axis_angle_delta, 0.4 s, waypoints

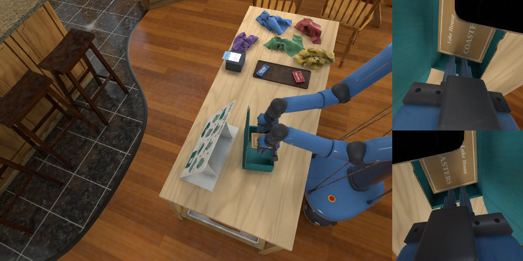R 631 -61 117, 21 3 -98, 97 -7 21, 13. L 639 61 118, 20 -5 -98, -98 6 -21, 13. Base. Camera 862 608 1296, 9 -49 -87, -100 -6 -7

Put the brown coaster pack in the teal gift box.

right position: 0.1 0.8 0.1; rotation: 0.82 -0.05 0.57 0.6
left position: 0.0 0.0 0.0; rotation: -0.95 0.11 -0.28 1.0
base: 0.1 0.2 0.1
